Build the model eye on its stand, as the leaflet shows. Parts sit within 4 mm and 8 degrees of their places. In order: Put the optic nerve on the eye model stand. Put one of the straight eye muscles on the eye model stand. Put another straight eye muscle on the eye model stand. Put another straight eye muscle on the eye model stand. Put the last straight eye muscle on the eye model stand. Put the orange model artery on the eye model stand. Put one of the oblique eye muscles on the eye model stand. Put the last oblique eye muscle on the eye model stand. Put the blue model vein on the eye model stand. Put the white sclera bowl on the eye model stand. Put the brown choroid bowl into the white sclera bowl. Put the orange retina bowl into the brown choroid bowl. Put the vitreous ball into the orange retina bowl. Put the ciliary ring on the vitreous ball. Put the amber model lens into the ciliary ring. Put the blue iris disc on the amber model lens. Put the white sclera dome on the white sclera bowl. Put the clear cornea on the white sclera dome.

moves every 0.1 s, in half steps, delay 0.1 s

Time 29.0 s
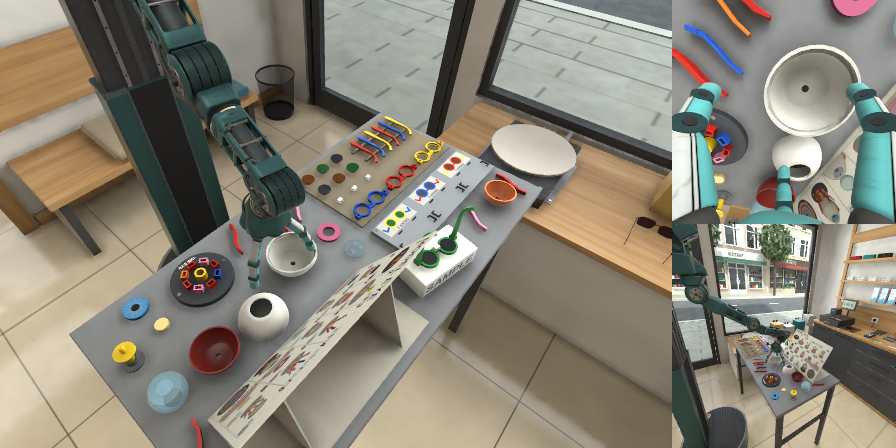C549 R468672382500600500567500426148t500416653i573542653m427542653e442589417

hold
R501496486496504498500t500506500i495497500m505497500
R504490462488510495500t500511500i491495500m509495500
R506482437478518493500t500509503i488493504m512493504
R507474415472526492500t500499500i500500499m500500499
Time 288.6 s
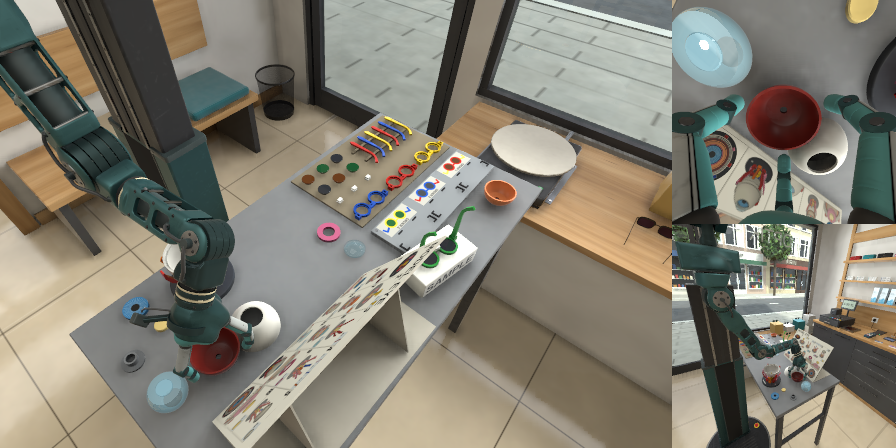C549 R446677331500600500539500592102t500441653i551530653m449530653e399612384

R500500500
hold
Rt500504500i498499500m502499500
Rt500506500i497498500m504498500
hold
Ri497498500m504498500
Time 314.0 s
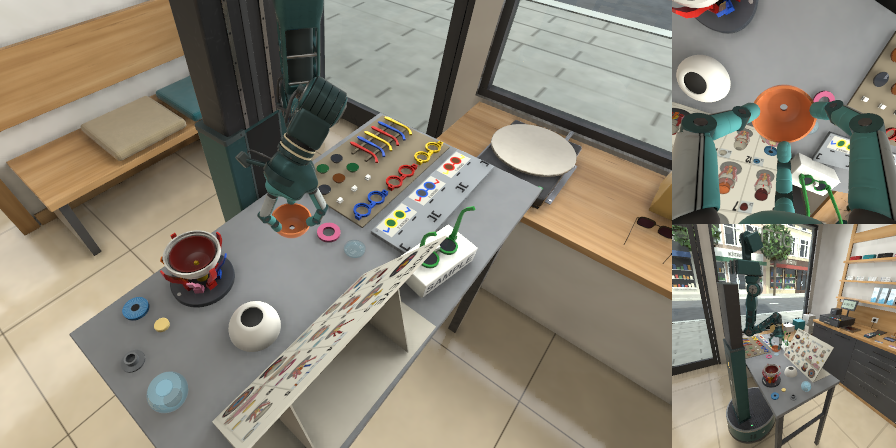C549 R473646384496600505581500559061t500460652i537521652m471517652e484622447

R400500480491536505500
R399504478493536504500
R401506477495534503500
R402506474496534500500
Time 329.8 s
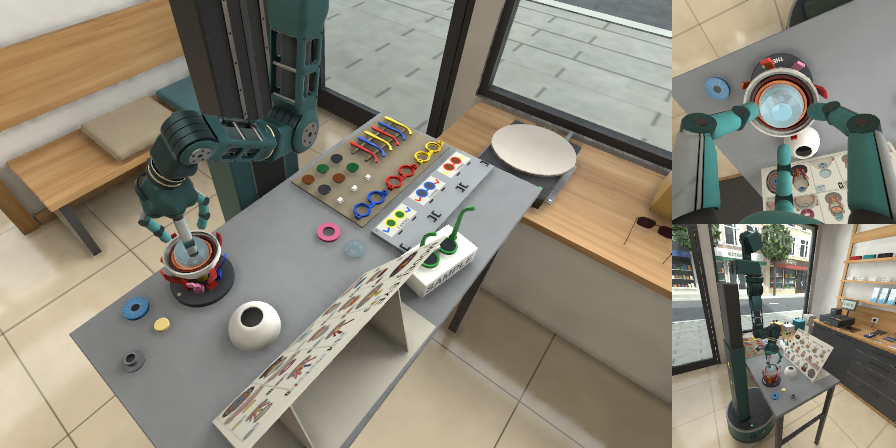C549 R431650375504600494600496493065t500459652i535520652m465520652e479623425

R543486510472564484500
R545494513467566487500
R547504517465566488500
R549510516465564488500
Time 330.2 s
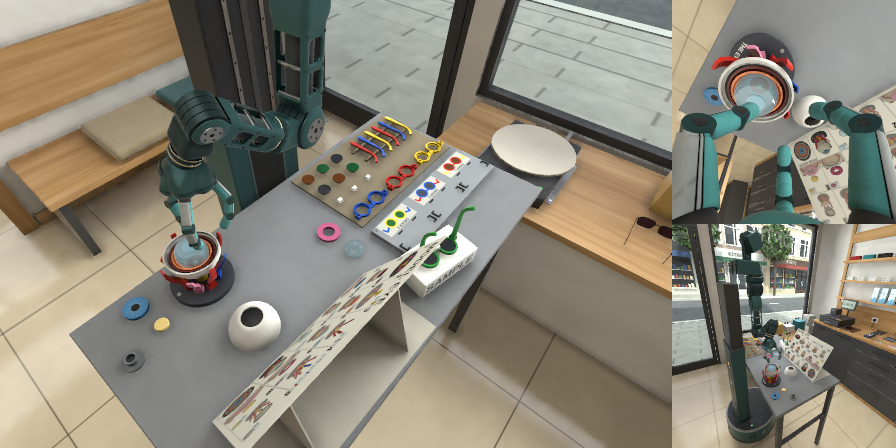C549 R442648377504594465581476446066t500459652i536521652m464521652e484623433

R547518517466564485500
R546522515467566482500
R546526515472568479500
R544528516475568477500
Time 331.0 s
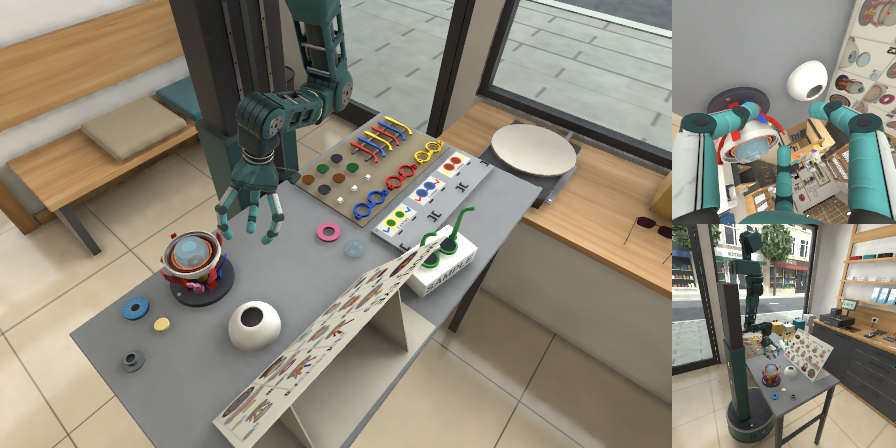C549 R460658384482579442498440420066t500459652i536521652m464521652e497618461

R545522529494568469500
R546520531498568469500
R545518534504568467500
R546516536508568465500
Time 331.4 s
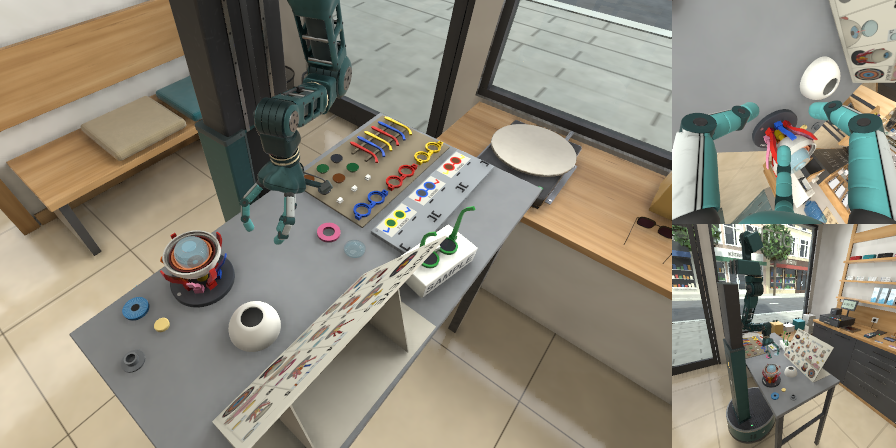C549 R470663391473584452447446435066t500459652i536521652m464521652e496616469

R546516536512566465500
R546518536517564465500
R546520536519564466500
R550520534519564466500
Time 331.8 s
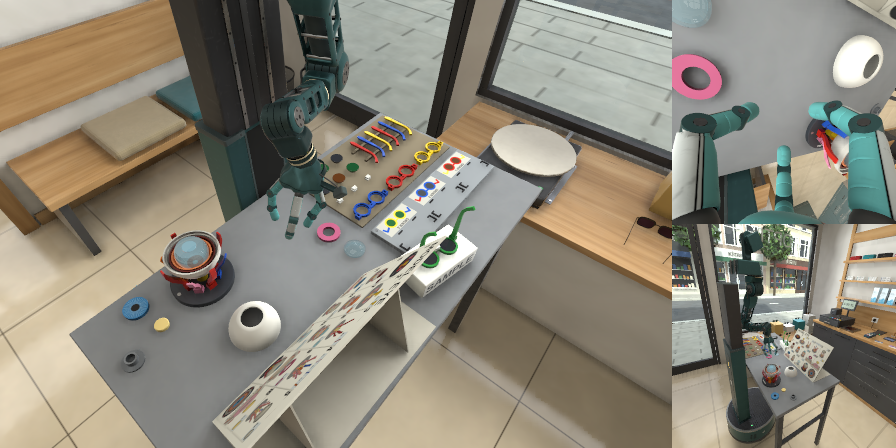C549 R481667400479595478408473471066t500459652i536521652m464521652e496615471

R554524533520564467500
R556526532517564469500
R553530532514560473500
R545532529511554480500
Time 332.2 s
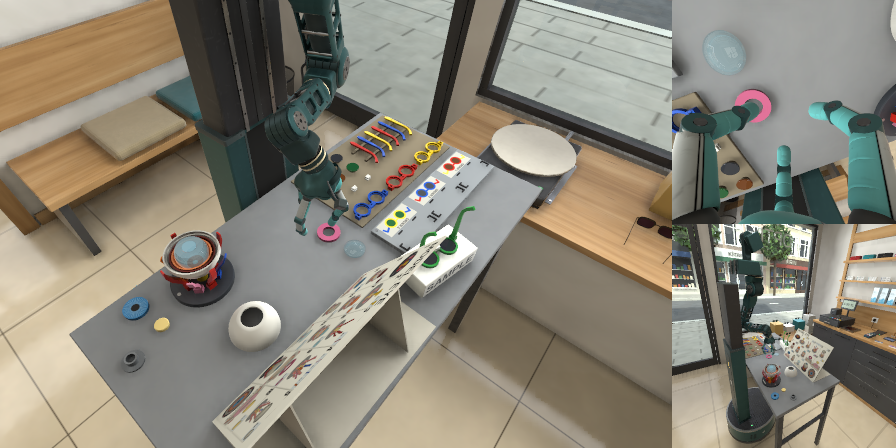C549 R493674407494600496401495513066t500459652i536521652m464521652e496613475

R534534522508540486500
R523532516506528490500
R511522507503514494500
R504508502501504497500
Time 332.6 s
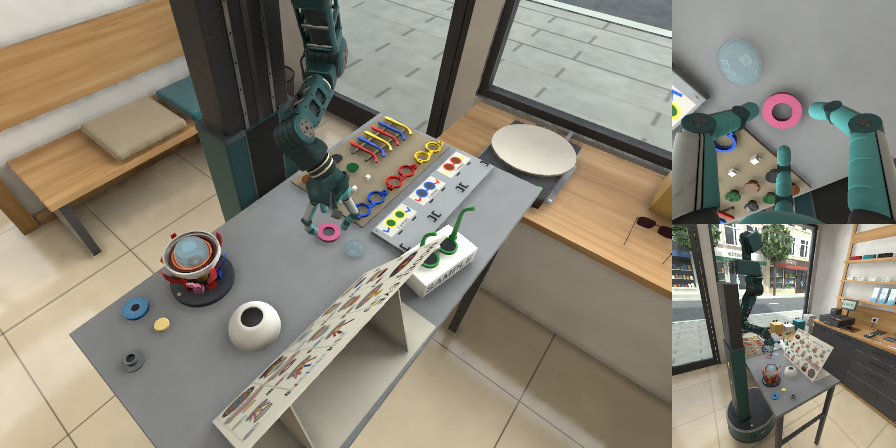C549 R498679411500600501405500531066t500459652i536521652m464521652e495611479

hold
hold
R500506500
R500512500
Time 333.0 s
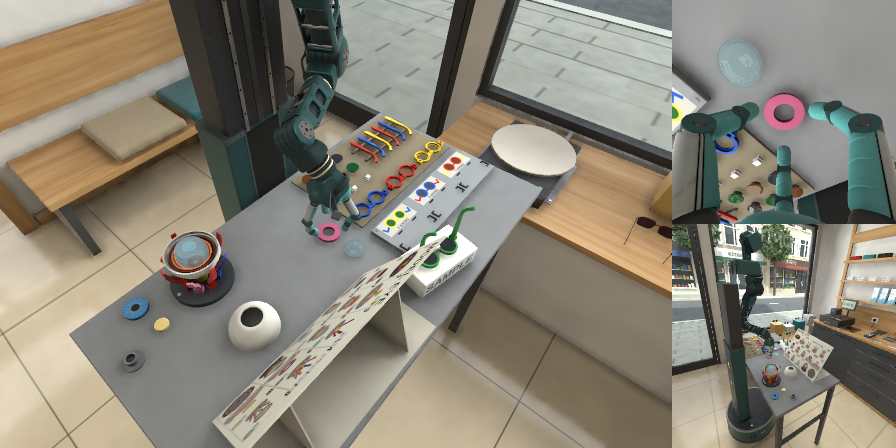C549 R498680411500600500405500531066t500459652i536521652m464521652e495610479

R500518500
R499520498
R500518500
R500512500
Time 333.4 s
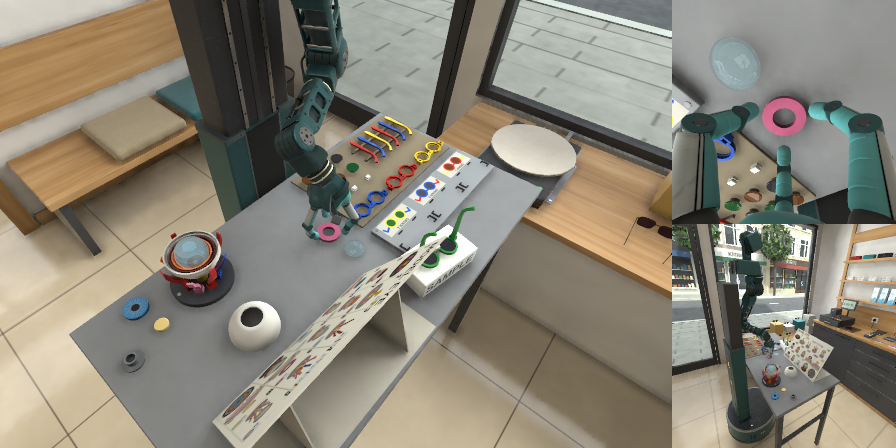C549 R498684411500600500405500531066t500459652i536521652m464521652e495611478

R500508500
R499506498
hold
hold
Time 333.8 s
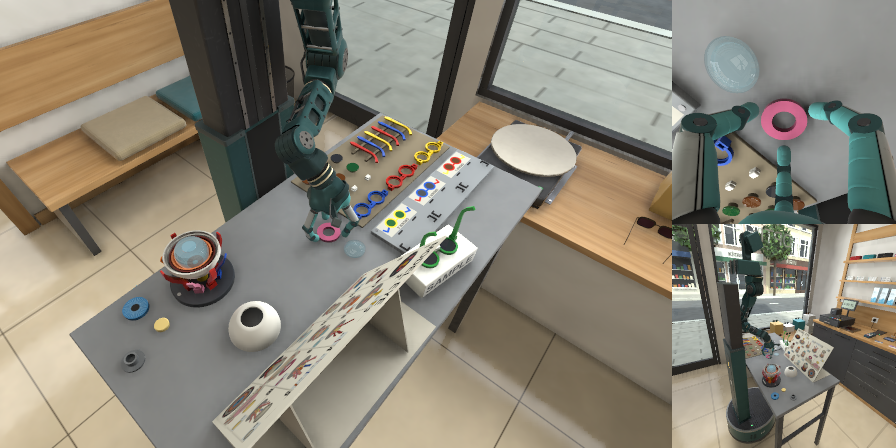C549 R498685410500600500405500531066t500459652i536521652m464521652e495611478

hold
Rt500505500i496498500m504498500
hold
Rt500505500i496498500
Rt500504500i496498500m504498500
Rt500504500i496498500m504498500
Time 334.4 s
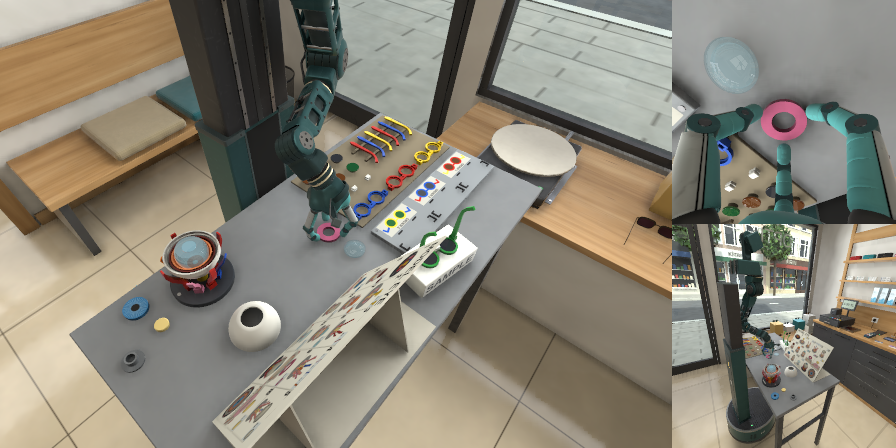C549 R498685410500600500405500531057t500464652i532518652m468519652e495611478

Rt500504500i496498500
Rt500504500i496498500m503498500
Rt500504500i496498500m503498500
Rt500504500i496498500m503498500
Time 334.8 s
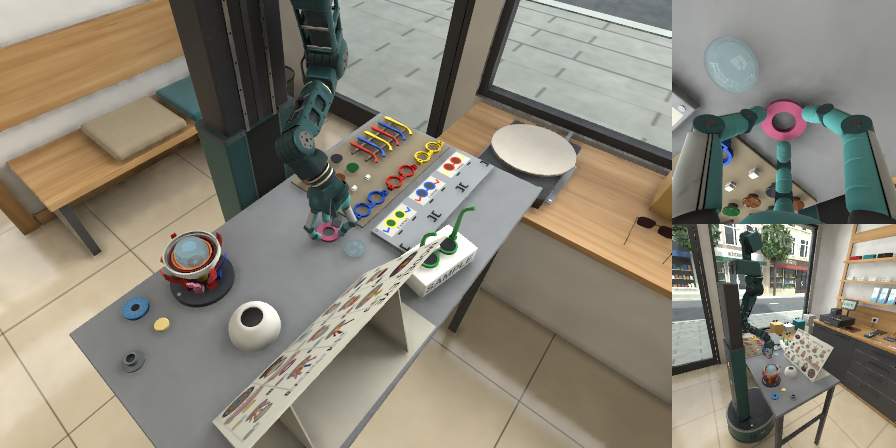C549 R498685410500600500405500531047t500469652i527516652m472516652e495611478

Rt500504500i496498500m503498500
Rt500504500i496498500m503498500
Rt500504500i496498500m499500500
Rt500501500i499500500m501500500
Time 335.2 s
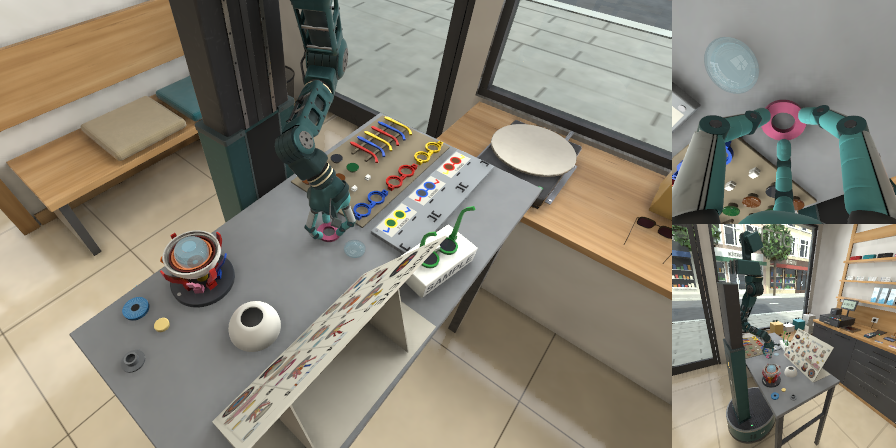C549 R498685410500600500405500531040t500474652i524514653m474515652e495611478

Rt500503498i495497498m505497498
Rt500507497i491495496m509495497
Rt500509497i488493495m512493496
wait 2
R500496500
R500488500
R500476500
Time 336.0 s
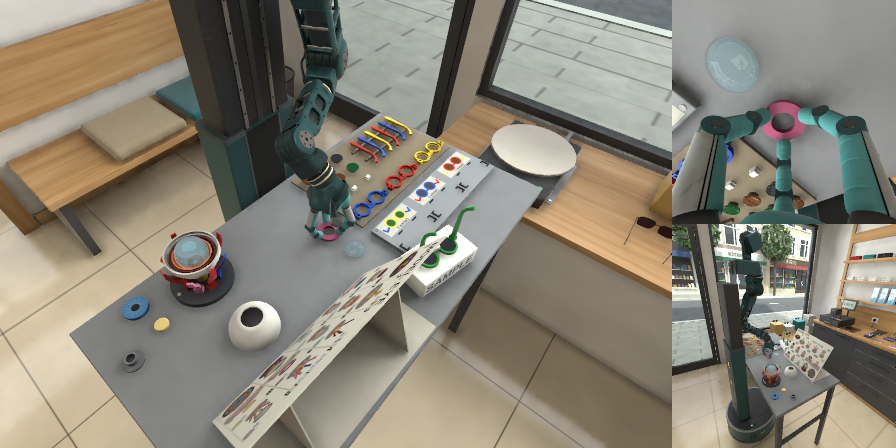C549 R498683410500600500405500531040t500474652i524514652m474515653e495611478

R500468500
R500462500
R500462500
R500476500
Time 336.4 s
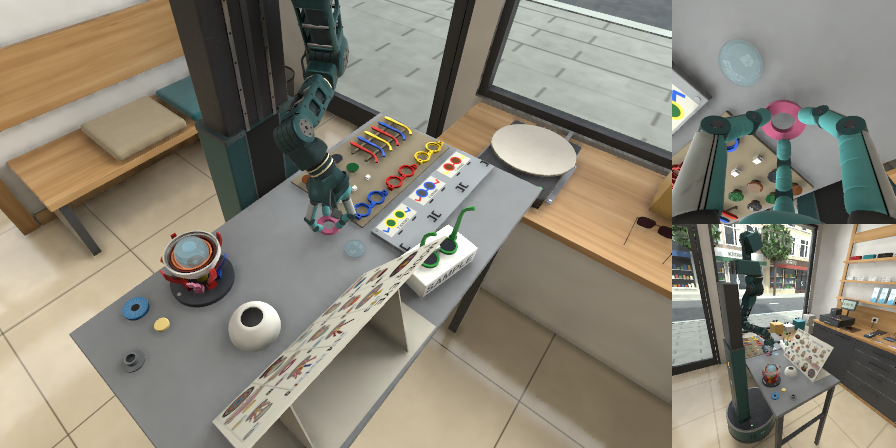C549 R498676410500600500405500531040t500474652i524514652m474515653e496610479

hold
hold
hold
R500488500
R498474497500502500500
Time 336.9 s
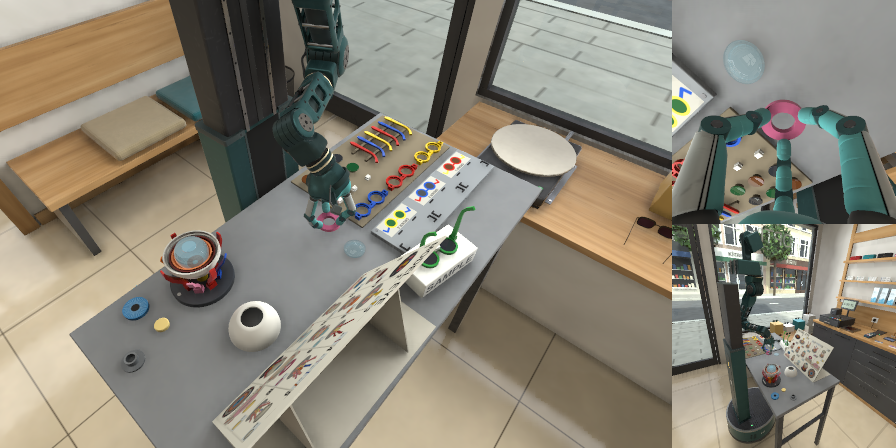C549 R498674410500600500405500531040t500474652i524514652m474515653e496610480

R483462487501512502500
R463458473500522504500
R443460462501534506500
R426464453503542505500
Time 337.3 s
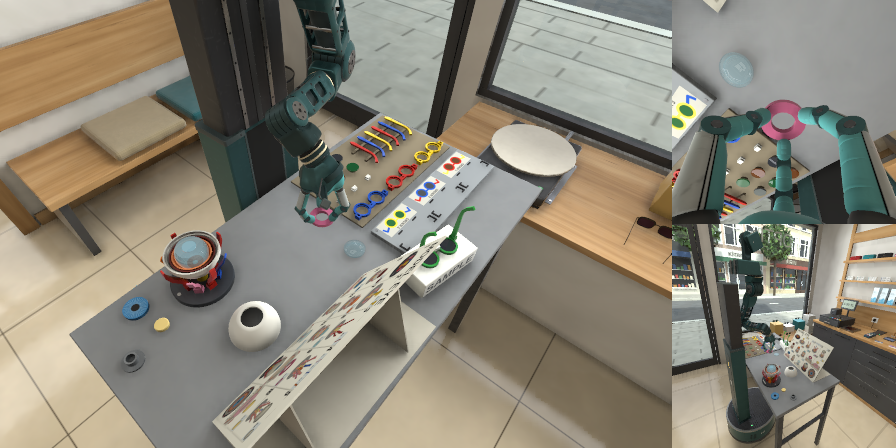C549 R490666405498600501411498545040t500474652i524514652m474515653e501613473

R418466451503544505500
R414466453500542504500
R414468455499542503500
R413470458499542503500
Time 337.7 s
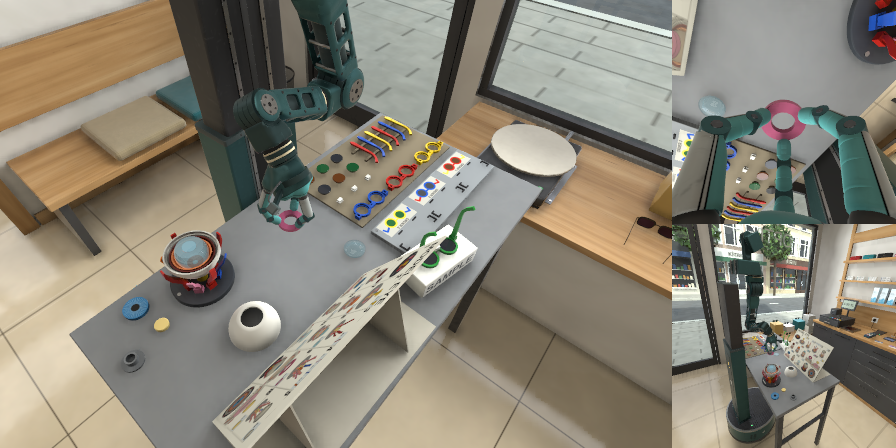C549 R472658395496600502430496571040t500474652i524514652m474515653e502619455

R413470458498542501500
R413470458498542501500
R413470458499540498500
R414472460499540498500
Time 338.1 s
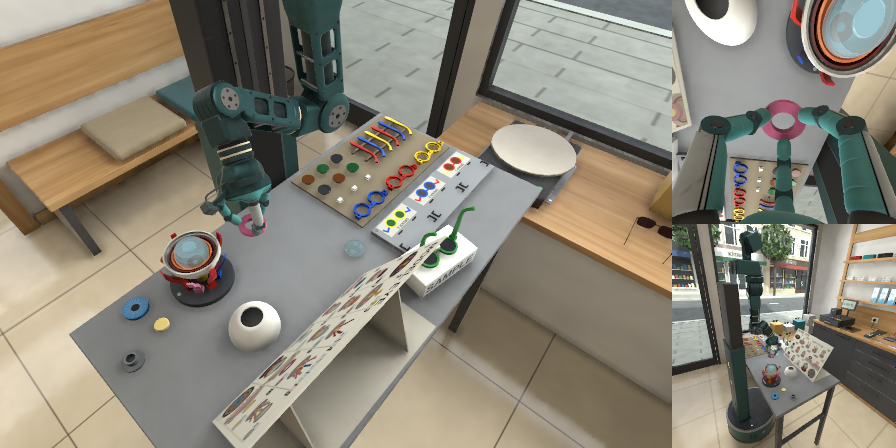C549 R454652386498600503455497589040t500474652i524514652m474515653e491623440

R411476462497538499500
R411482462496538500500
R419488464497534499500
R429496470497528499500
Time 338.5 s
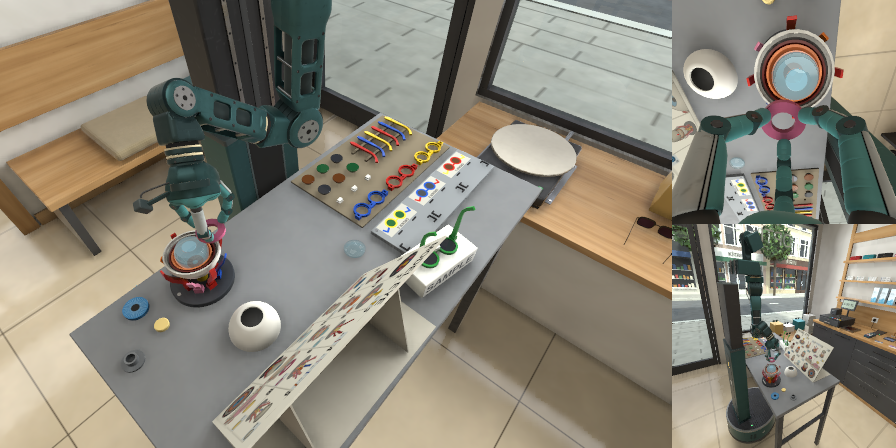C549 R435648378500600501481499598040t500474652i524514652m474515653e477623429

R451510480497520499500
R473524490498512501500
R491518496
hold
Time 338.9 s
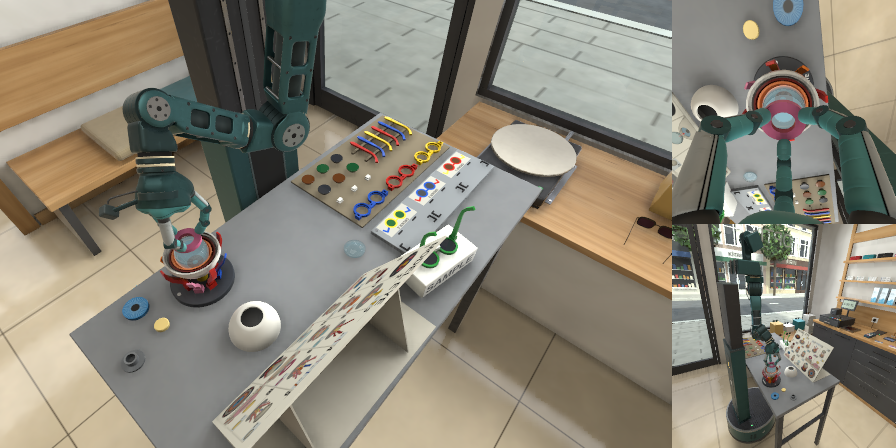C549 R427651375500600500492500600040t500474652i524514652m474515653e474622427

hold
R500502500
R500506500
R500510500
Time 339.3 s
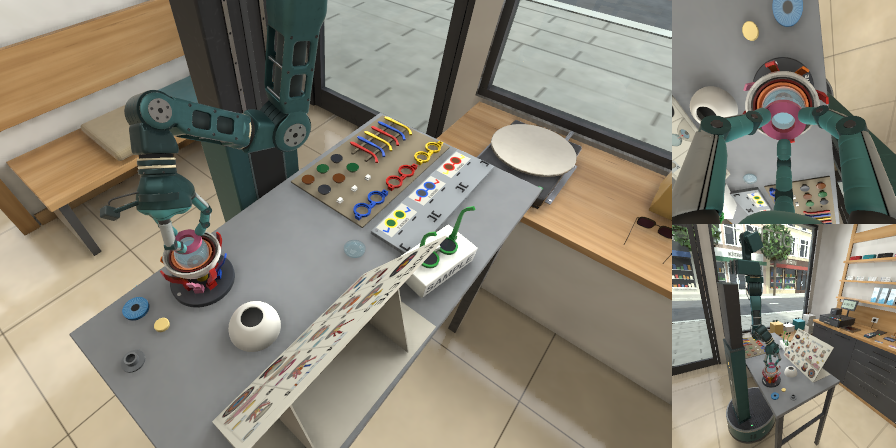C549 R428652375500600500491500600040t500474652i524514652m474515653e474622427

R500512500
R500510500
R500508500
R500508500
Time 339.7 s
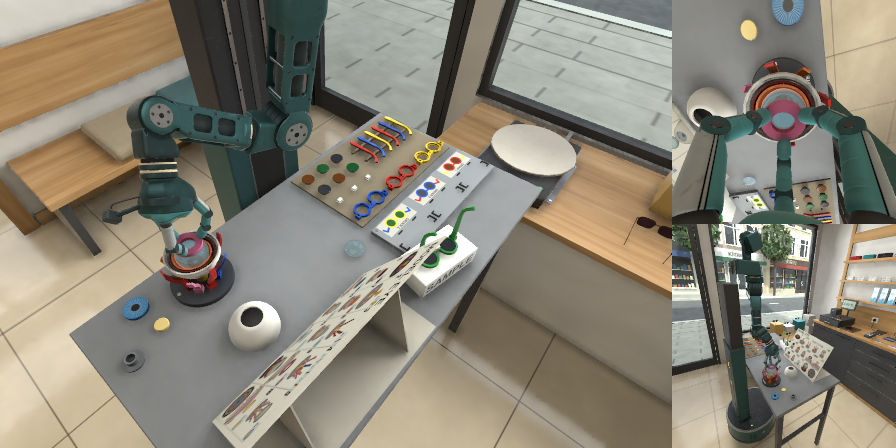C549 R428654375500600500491500600040t500474652i524514652m474515653e475622428

R500508500
hold
hold
Ri489494495
R502500499t500503498i494496497m507496497
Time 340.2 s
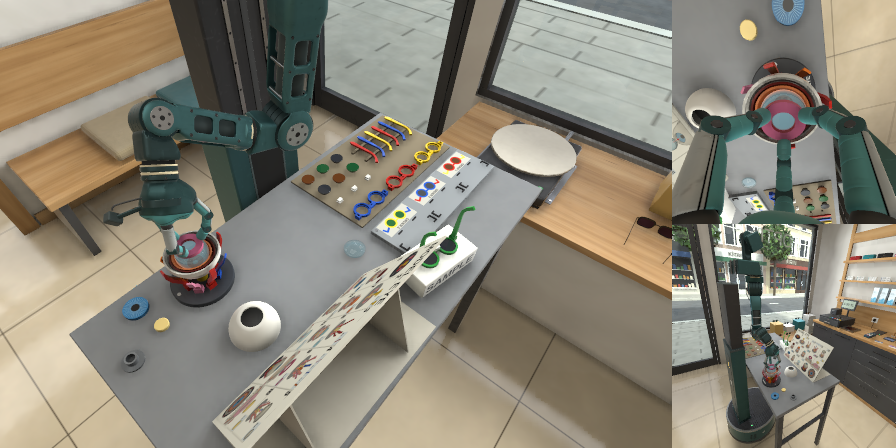C549 R428655375500600500491500600040t500474652i524514652m474515653e475623428

Rt500493499i503502499m498501499
R500498500t500487500i510506500m492505500
R500496500t500486501i512507501m490506501
R500494500t500492501i508505501m493504501
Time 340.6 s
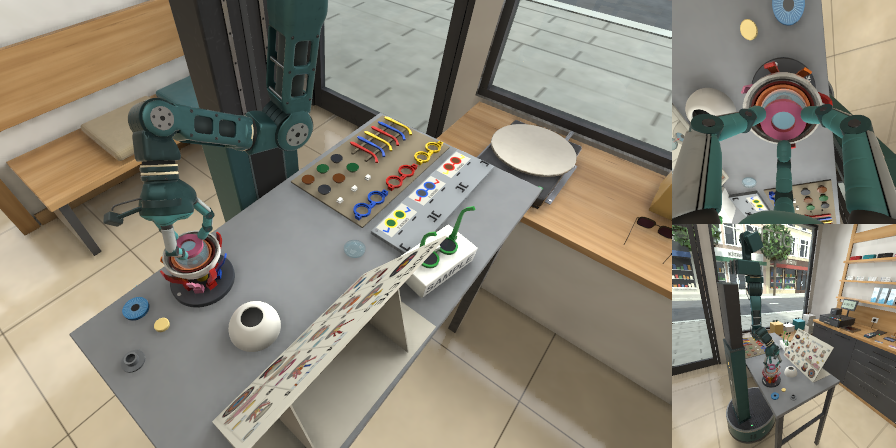C549 R428654375500600500491500600061t500461652i533519653m467519653e475623428

R500492500m497502500
R500490500
R500486500
R500484500
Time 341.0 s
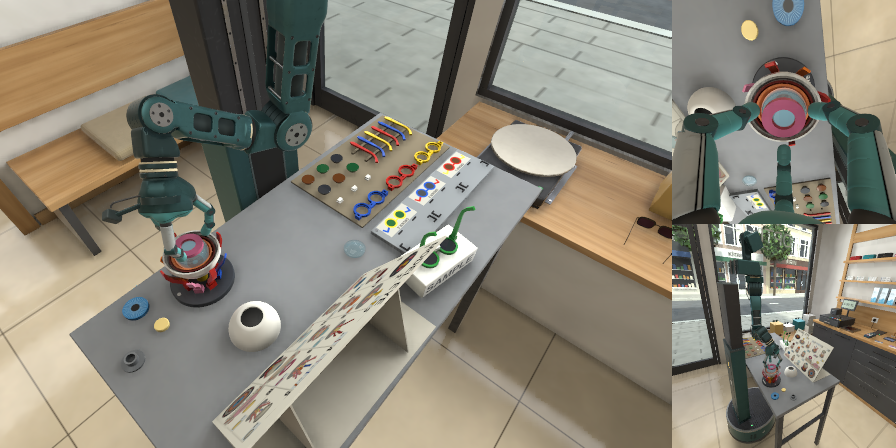C549 R428652375500600500491500600064t500460653i535520653m465520653e475622427

R500482500
R500482500
hold
hold
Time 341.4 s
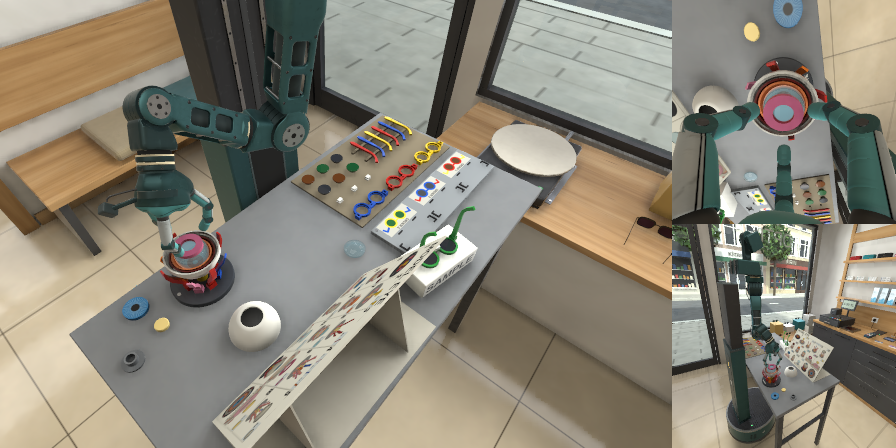C549 R428649375500600500491500600064t500460653i535520653m465520653e473622427

R501500502
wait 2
Rt500494502i506503502m495503502
Rt500480503i518510503m482510503
Rt500466501i530517501m470517501
Rt500467499i531518498m469518498
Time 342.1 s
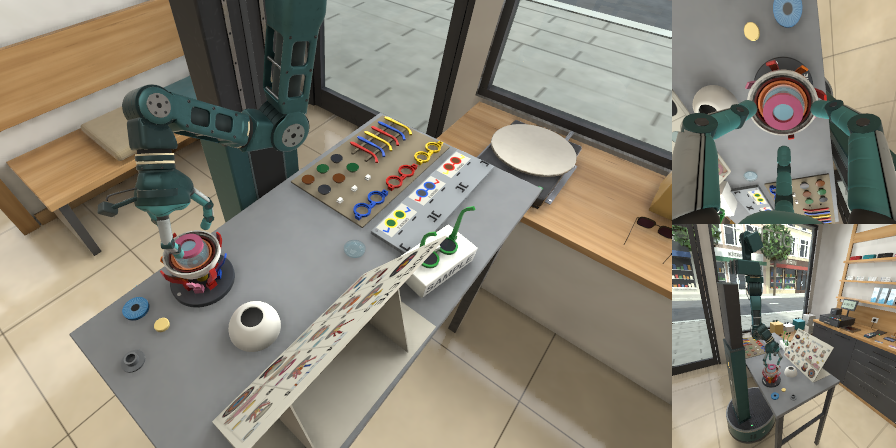C549 R428649375500600500491500600104t500439656i552530656m448530656e473622427

Rt500477497
Rt500489497i510506497m490506497
hold
hold
